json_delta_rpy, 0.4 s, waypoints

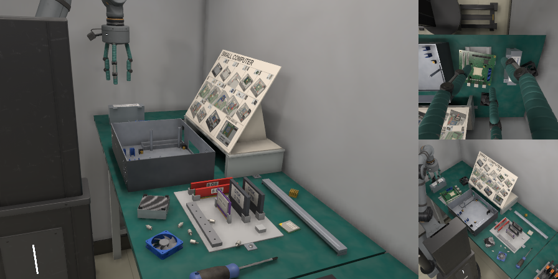R 481 -288 220, 1 0 -100, 73 68 1, 76. Base. Camera -900 -103 491, 86 -37 -35, -37 -93 5

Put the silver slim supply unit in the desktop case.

{"arm": {"position": {"x": 108.5, "y": -44.5, "z": -106.0}, "rotation": {"roll": 0.1, "pitch": 0.5, "yaw": 16.6}}, "base": {"forward": -0.2, "left": 0.0, "turn_left": 0.0}}
